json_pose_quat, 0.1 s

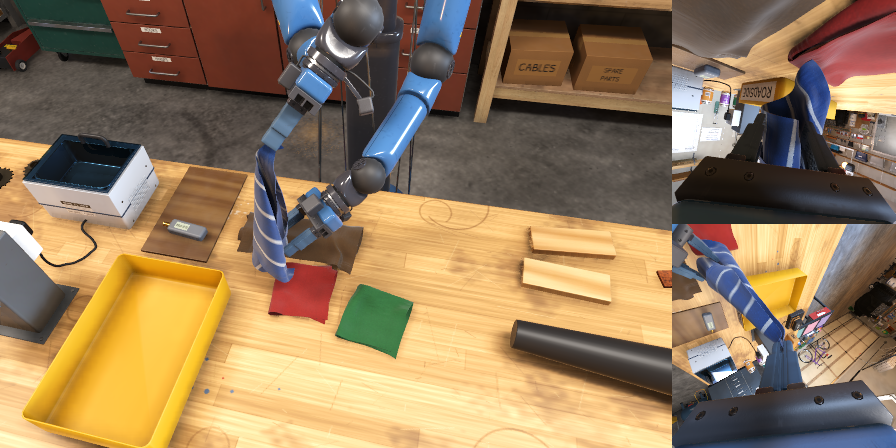R 624 -82 1290, 54 -55 -63, 84 27 48, 2. L 606 -107 992, 55 -74 -39, 80 60 0, 50. Camera 1181 131 1799, -61 -13 -78, -16 99 -4
{"right": {"position": [0.624, -0.082, 1.290], "rotation": [0.427, 0.603, 0.673, -0.028], "gripper": 0.002}, "left": {"position": [0.606, -0.107, 0.992], "rotation": [0.492, 0.374, 0.746, -0.248], "gripper": 0.050}}

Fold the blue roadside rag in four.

{"right": {"position": [0.623, -0.082, 1.290], "rotation": [0.428, 0.603, 0.673, -0.029], "gripper": 0.000}, "left": {"position": [0.604, -0.109, 0.992], "gripper": 0.055}}
